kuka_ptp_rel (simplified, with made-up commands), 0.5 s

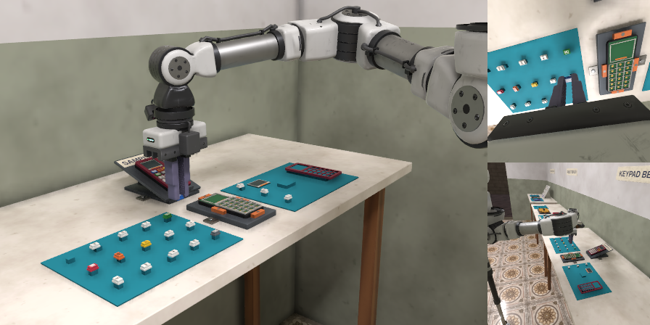R joints 34 103 -94 103 101 -83 68, 720 150 75, 0 0 -100, 0 -100 0, 12. Torso joints 598. Base. Camera 75 740 386, 61 -74 -29, -77 -64 -1

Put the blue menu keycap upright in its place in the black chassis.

PTP_REL {A1 12.46, A2 -1.23, A3 -1.30, A4 7.37, A5 -2.65, A6 2.16, A7 -5.18}
GRIP(10.3)
